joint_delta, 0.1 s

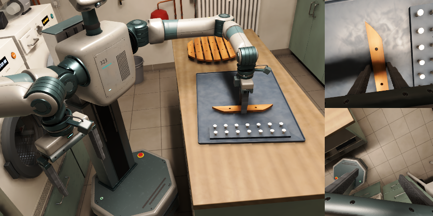R joints -4 113 17 124 -64 88 -143, 403 -451 243, 0 0 -100, 0 -100 0, 128. L joints 83 48 -86 104 -95 90 85, 600 273 29, 0 0 -100, 49 -87 0, 52. Torso joints 667. Base. Camera 901 -672 791, -51 62 -60, 82 56 -12

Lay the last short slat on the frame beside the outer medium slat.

L500500499499499499500500 B500500500
